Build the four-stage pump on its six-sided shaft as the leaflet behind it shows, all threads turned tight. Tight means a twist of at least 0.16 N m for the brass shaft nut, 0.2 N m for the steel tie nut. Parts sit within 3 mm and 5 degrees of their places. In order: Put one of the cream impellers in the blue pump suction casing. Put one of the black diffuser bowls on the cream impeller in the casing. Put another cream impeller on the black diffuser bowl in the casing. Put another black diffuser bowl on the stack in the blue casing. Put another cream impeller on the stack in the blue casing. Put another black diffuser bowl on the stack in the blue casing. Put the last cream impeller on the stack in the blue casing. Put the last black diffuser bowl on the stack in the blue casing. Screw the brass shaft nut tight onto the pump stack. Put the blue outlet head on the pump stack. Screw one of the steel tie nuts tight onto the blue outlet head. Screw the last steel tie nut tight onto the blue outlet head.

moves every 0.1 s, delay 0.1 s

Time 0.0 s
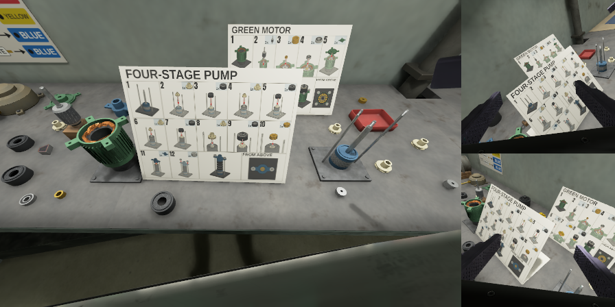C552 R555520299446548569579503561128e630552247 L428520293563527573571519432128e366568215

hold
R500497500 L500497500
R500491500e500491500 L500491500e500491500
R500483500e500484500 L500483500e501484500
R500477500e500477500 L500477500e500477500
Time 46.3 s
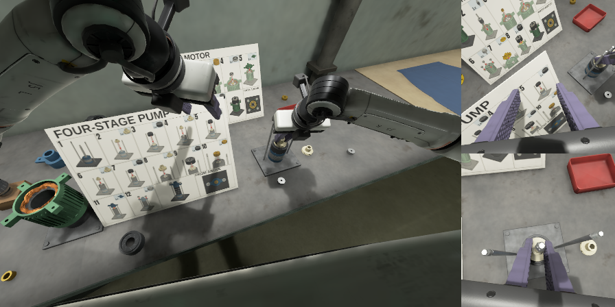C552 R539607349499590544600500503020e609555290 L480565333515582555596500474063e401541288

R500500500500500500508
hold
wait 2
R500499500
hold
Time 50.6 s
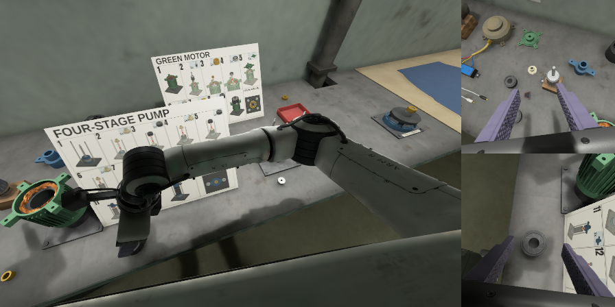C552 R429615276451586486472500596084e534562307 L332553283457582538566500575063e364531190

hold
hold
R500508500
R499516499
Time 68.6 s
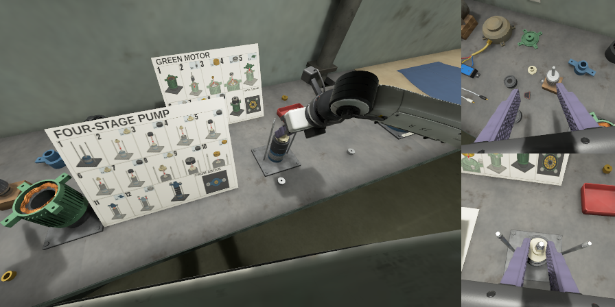C552 R539600349486586550596499528028e616550283 L332553283457582538566500575063e364531189

R510471484500501500500 L492526489500494499500
R518465482500503500500 L491534486499493499500
R532467485501508500500 L489540484499491499500e507501486
R544472490501514500500 L488543483499490499500
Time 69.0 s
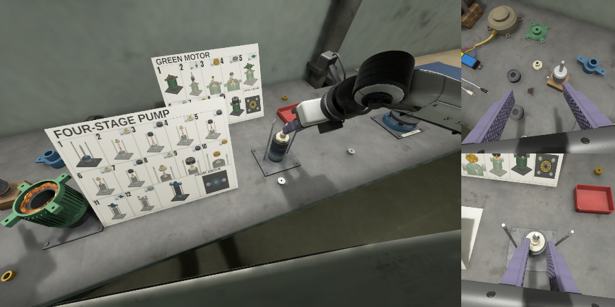C552 R543589343487585551597499526028e620545279 L329564279455583534559500581084e367530184

R551475493501517501500 L488543482500489499500
R553477494501517500500 L488544482500489499500
R553478494501516500500 L488544482499490499500
R552478494502516500500 L488545482499490498500
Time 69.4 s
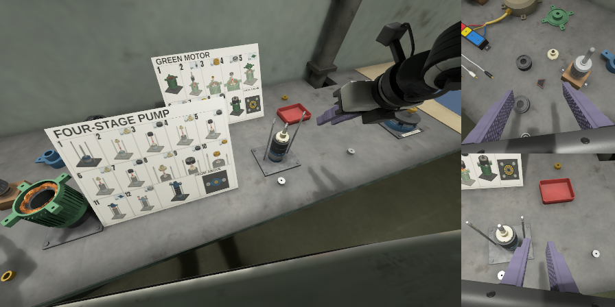C552 R561578339497584554600500506028e628537264 L324580272452583527547499588084e369529180

R551479494502515500500 L488545482499489498500e498502503
R547481494501514499500 L488543482499490499500e497503505
R536485496501512499500 L490540484500491499500e497503505
R524490498501508500500 L491537485499491499500
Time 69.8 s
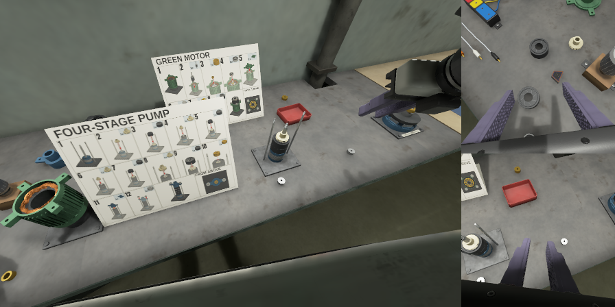C552 R586568336511583555598500481028e632532249 L318603263450585517531500595084e369529181

R513494499 L492528489499493500500
L495519493500496500500
R501500500500501499500 L498509496500498500500
hold
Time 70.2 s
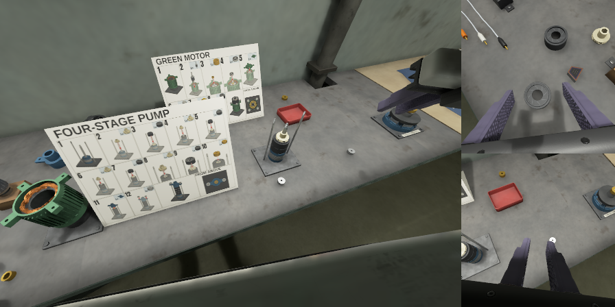C552 R593565335514582555597501474028e632531245 L315615259449586511521500598084e367530183

R500501500500500500500
L500500500
hold
L500501500
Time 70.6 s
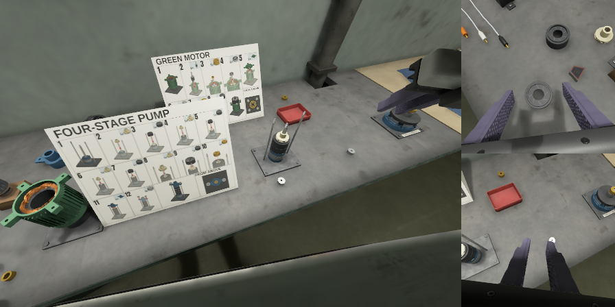C552 R593565335515582555596500474028e632531246 L314616258449586510520500598084e367530184

L498507500
L496515499
L496521499
L498523500
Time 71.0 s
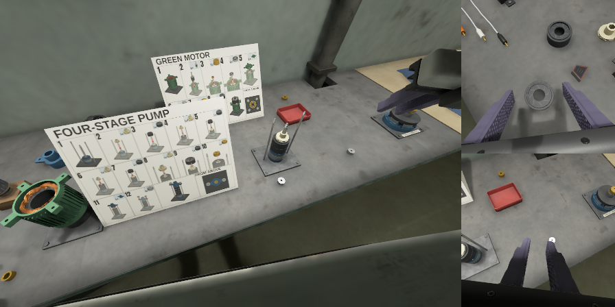C552 R593565335515582555596500474028e632531246 L314620258449586510520500598084e366530185

L499520500
L500514500
L500507499
hold
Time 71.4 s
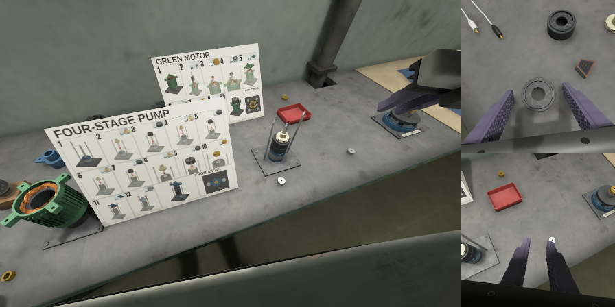C552 R593565335515582555596500473028e632531246 L313628258449586510520500598084e365531189

hold
L501500501500500499460
L500500501500500499460
L500500500500500500460
hold
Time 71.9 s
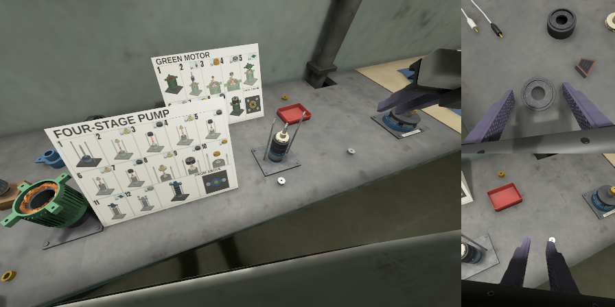C552 R593565335515582555596500473028e632531246 L313629258450586510520500598084e364531189

L500500500500500500460
L500500500500500500490
L500500500500500500490
L500500500500500500490
hold
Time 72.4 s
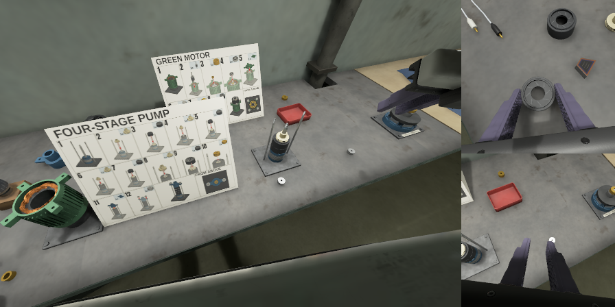C552 R593565335515582555596500473028e632531246 L313629258450586510520500598057e364531189

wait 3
L500491500
L500479500
L500466500
L501457500e509497482
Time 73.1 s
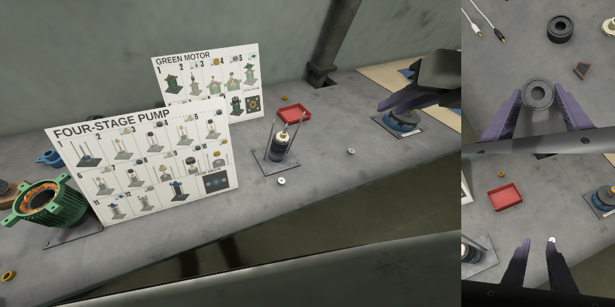C552 R593565335515582555596500473028e632531246 L313622258450586510520500598057e365530187

L504451501e509498483
L508449504500501500500e507499488
L517452509500506500500e507499488
L525455513500512500500
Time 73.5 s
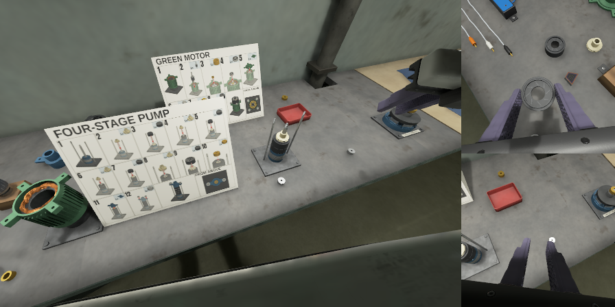C552 R593565335515582555596500473028e632531246 L316601259450586512522500598057e369529180

L531458515500514500500
L535461517500514500500
L535462517500514500500
L536463517500514500500
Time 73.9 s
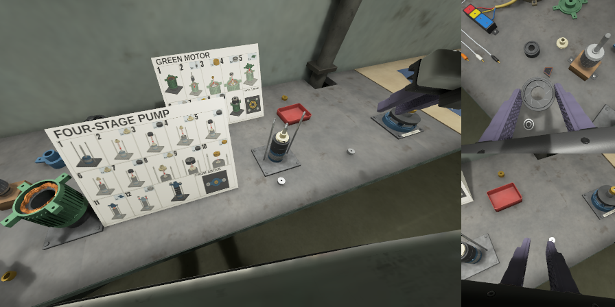C552 R593565335515582555596500473028e632531246 L328585264453586521539500592057e372528176

L537464518500515499500e495505508
L539466520499515499500e490507515
L542469521500515499500e489504519
L544472521500515500500e488502522
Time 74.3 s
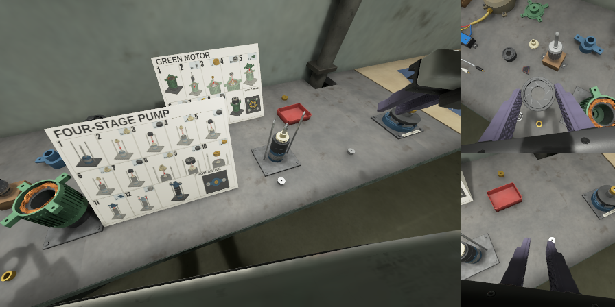C552 R593565335515582555596500473028e632531246 L347567273459586531561500579057e370530179

L546476522500515500500e485504529
L548480523500515499500
L549483523500515499500
L551487524500516499500
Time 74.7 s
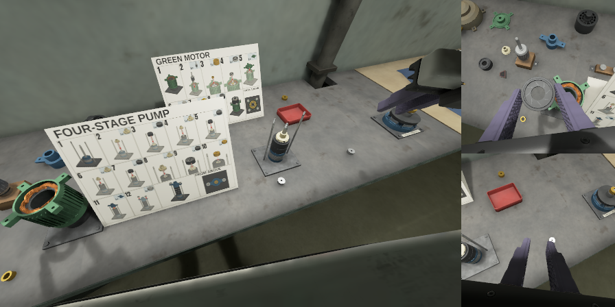C552 R593565335515582555596500473028e632531246 L364557280466586539575500566057e364531190

L552491524500516499500
L552495523500515499500
L551497523500514500500
L552499523500514500500
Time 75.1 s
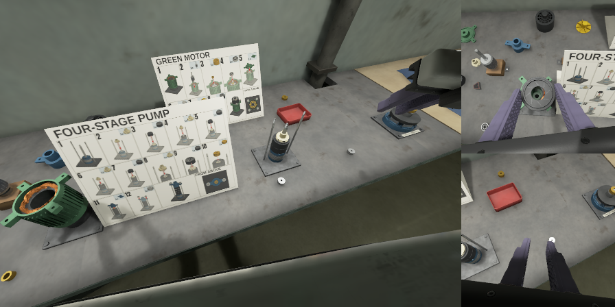C552 R593565335515582555596500473028e632531246 L390553291477586546590500545057e359532211

L552500523500514500500e504499558
L552500523500514499500e509492552
L552500522500515499500e511487544
L552500522500515499500e514485541
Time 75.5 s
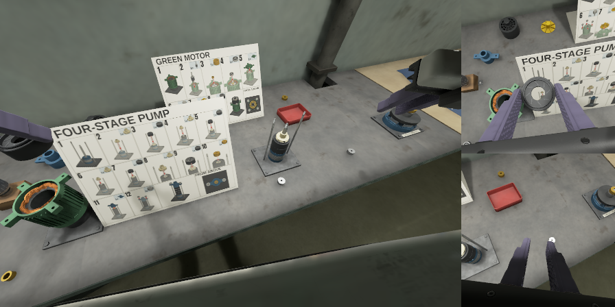C552 R593565335515582555596500473028e632531246 L410553300485586549596501527057e361531237

L552500522500514499500e516482538
L552500522501514499500e520483537
L552499522501514499500
L551499522501514499500
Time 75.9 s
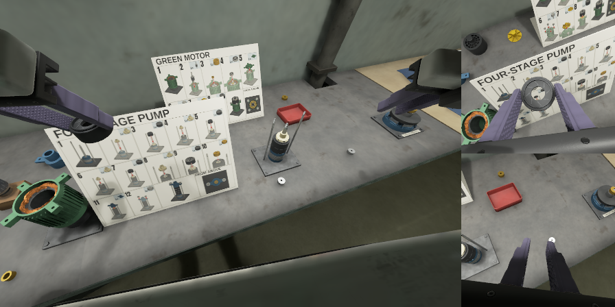C552 R593565335515582555596500473028e632531246 L436553310498586551600501503057e368523255

L551500521500515500500
L552500521500515500500
L552500521501514499500
L552500522501514499500
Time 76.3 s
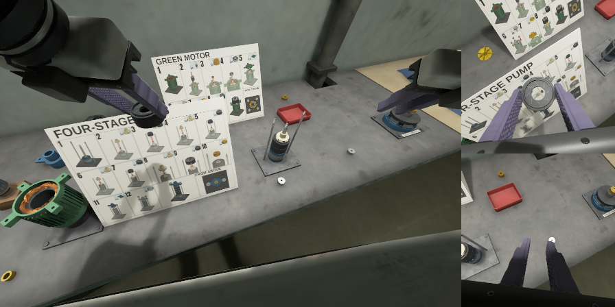C552 R593565335515582555596500473028e632531246 L458552319508586550598501482057e381521272

L551501522501514499500
L551502521501514499500
L551503521501514499500
L551506521501515499500
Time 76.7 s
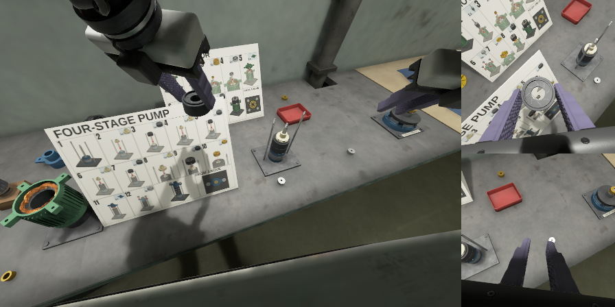C552 R593565335515582555596500473028e632531246 L478553327518586547593501464057e397521284

L551508521501515499500
L550510521500514499500
L549512521501514499500
L549514520501515499500
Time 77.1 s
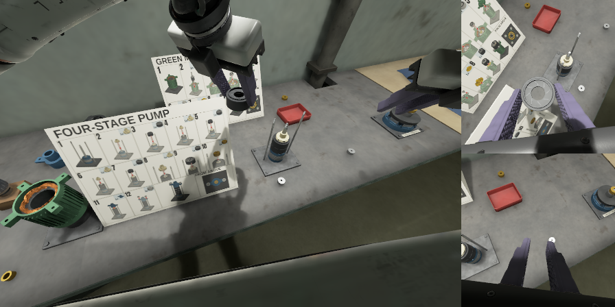C552 R593565335515582555596500473028e632531246 L504557337529587541582500442057e413523292

L548517520501515499500
L547518520501514499500
L545519519501513499500
L540519517501512499500
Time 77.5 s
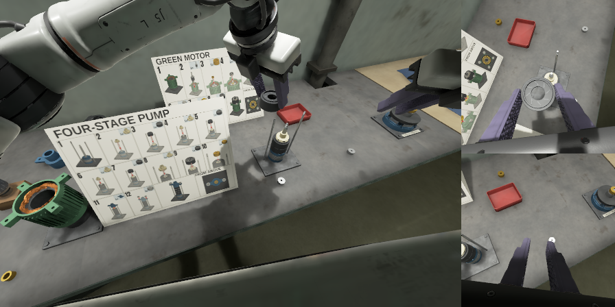C552 R593565335515582555596500473028e632531246 L525565344537587534567500426057e430527296

L530515513501510499500
L520511509501507499500
L510505505
hold
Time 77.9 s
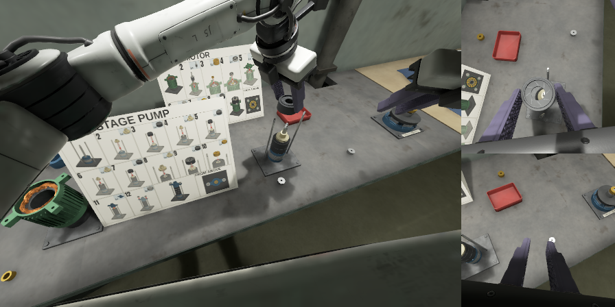C552 R593565335515582555596500473028e632531246 L538571349542586529556500417057e444530296

L499500501
hold
hold
hold
L504506498499500500500
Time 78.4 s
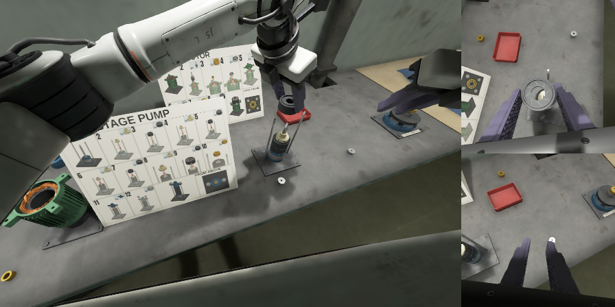C552 R593565335515582555596500474028e632531246 L538571349542586529556501417057e444531296

L508513496
R500500500 L507524496
L504532498
L501536499
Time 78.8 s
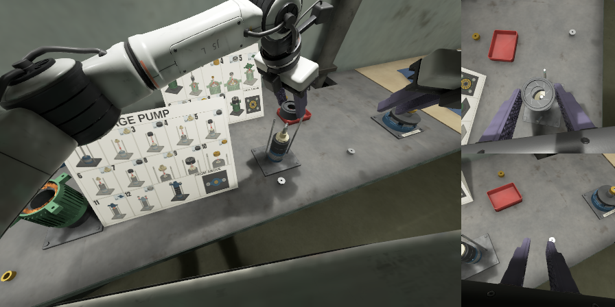C552 R593565335515582555596500473028e632531246 L540577348542586529556500417057e445533296

L500536500
L500532500
L500527500
L499520500
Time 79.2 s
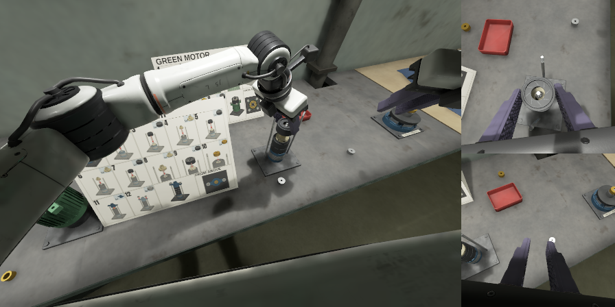C552 R593565335515582555596500473028e632531246 L540592348542586528556500417057e445542296

L499514500
L500511499
L500508500
L500504500
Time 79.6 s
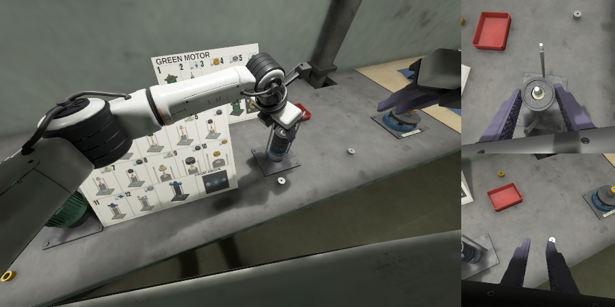C552 R593565335515582555596500473028e632531246 L540599348542586529556500417057e444545295

hold
hold
L500502500499500500510
L500501500499500500506
hold
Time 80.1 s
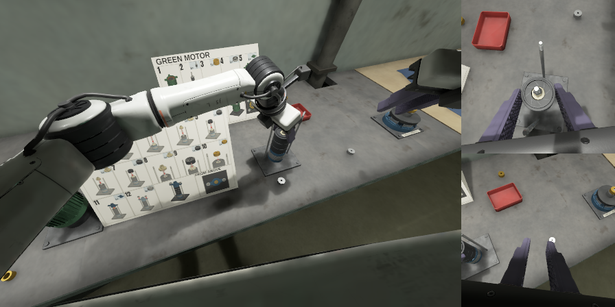C552 R593565335515582555596500474028e632531246 L540600348542586529556500417057e444546296

hold
L500501500500500500500
hold
hold
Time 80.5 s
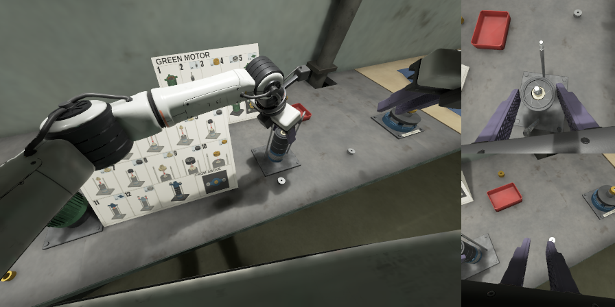C552 R593565335515582555596500473028e632531246 L540600348542586528556500417063e444546295

hold
L499490499
L497479497
L494466496
L492457495
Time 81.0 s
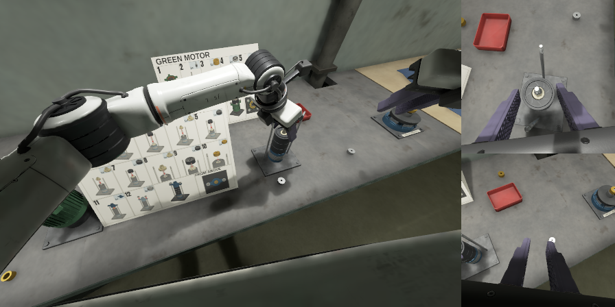C552 R593565335515582555596500473028e632531246 L540596347542586529556500417063e443544296

L491451494
L491448493
L490447494
L487449495500500500475
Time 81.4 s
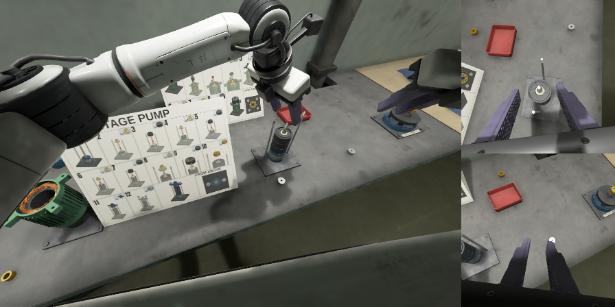C552 R593565335515582555596500474028e632531246 L536575345542586529556500417063e439533296

L476459501500498500500
L463471507500495500500
L453484513500494500500
L448494516500494500500
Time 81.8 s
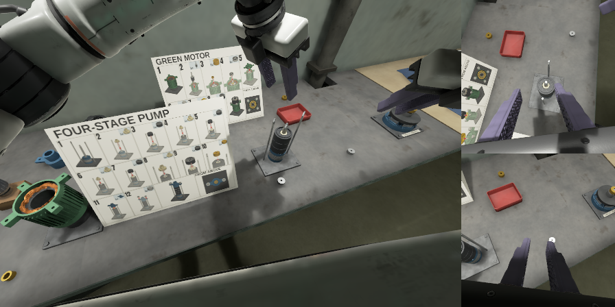C552 R593565335515582555596500474028e632531246 L525557345541586531559500420047e432524296

L447498517500493500500
L447498516500493500500
L447498514500493500500
L447499511500493500500
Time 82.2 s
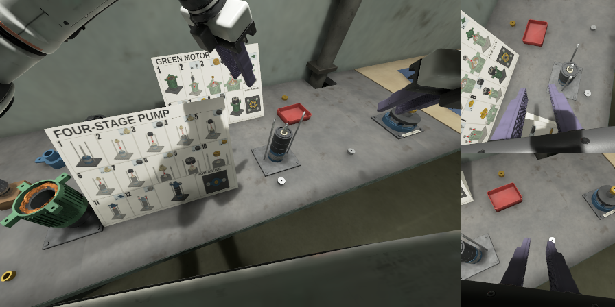C552 R593565335515582555596500474028e632531245 L505555352539585535566500425038e416525293

L446499508500493500500
L445499506500493500500
L445499503500493500500
L445499501500493500500
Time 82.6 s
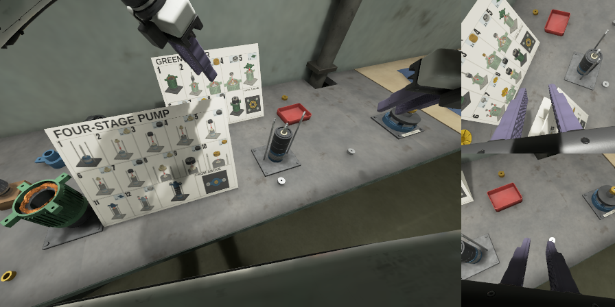C552 R593565335515582555596500474028e632531246 L478554357535585540575500434038e400527287

L445499499500492500500
L445499497500492500500
L445500495500493500500
L445501494500493500500
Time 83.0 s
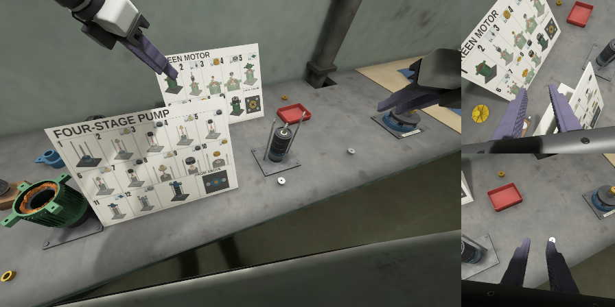C552 R593565335515582555596500474028e632531246 L454553357531584544582500443038e386529278

L446500493500493500500
L446499492500493500500
L445500491500493501500
L445501491500492501500
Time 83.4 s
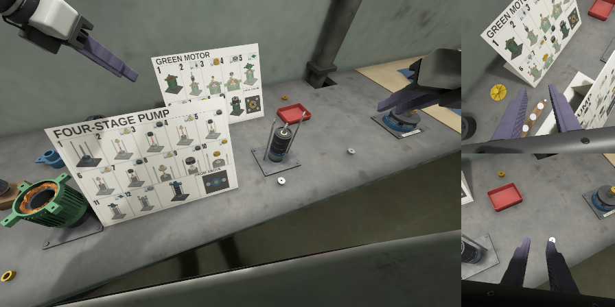C552 R593565335515582555596500474028e632531246 L430553354526584547588500452038e375531266

L446500492500492500500
L446500492500493500500
L445500492501493500500
L445500492501493500500
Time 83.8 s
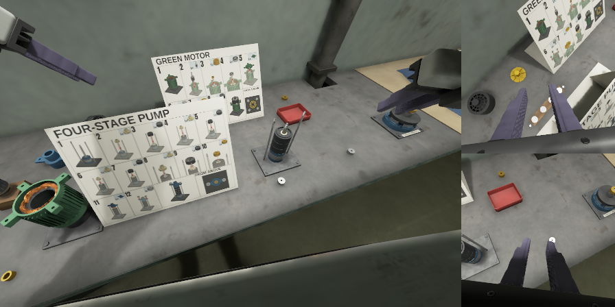C552 R593565335515582555596500474028e632531246 L406554350521584550592500462038e367533255

L445500492500493500500
L445500492500493500500
L445500492501492500500
L446500491501492501500
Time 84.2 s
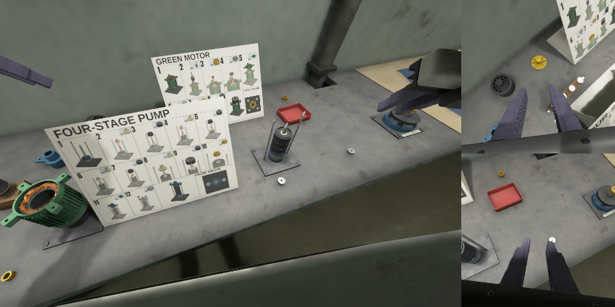C552 R593565335515582555596500474028e632531246 L381554347516583553596500472038e363533246

L446500491500493501500
L445501491500493500500
L445504490501492500500
L446507489501492501500
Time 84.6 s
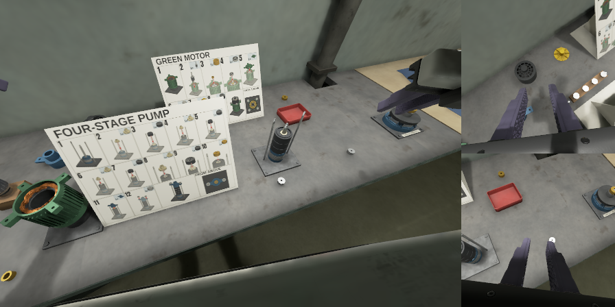C552 R593565335515582555596500474028e632531246 L357554344510583555598500482038e361533241

L448512487500492501500
L450516486500491500500
L452522484501491500500
L455526482501492501500
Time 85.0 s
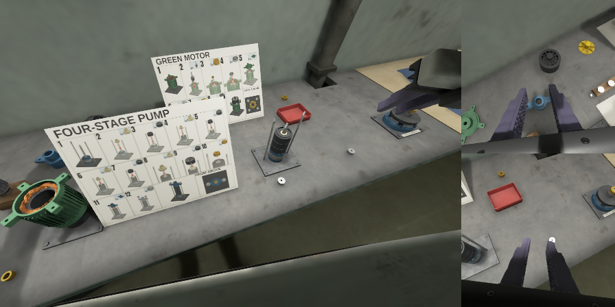C552 R593565335515582555596500474028e632531246 L334559338504583556600499495038e361534238

L459531480501492501500
L463535480501491501500
L467539479500491501500
L471541479500492500500
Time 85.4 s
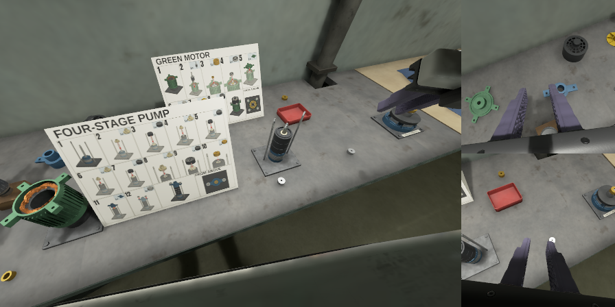C552 R593565335515582555596500474028e632531246 L315572330496582557600500507038e359537231

L474542479501493500500
L476544478501493500500
L478544477500493501500
L478544478500493501500
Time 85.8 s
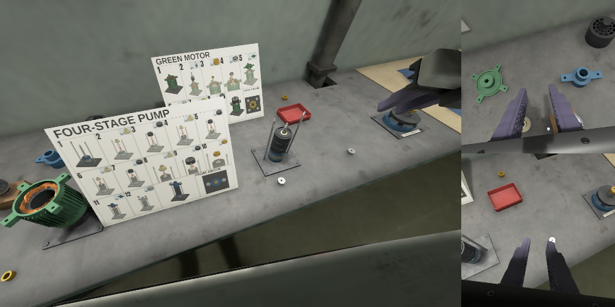C552 R593565335515582555596500474028e632531246 L304591321490581557598500518038e359540224

L479542479501493500500
L480539481501493500500
L484530485500495500500
L490521490500497500500
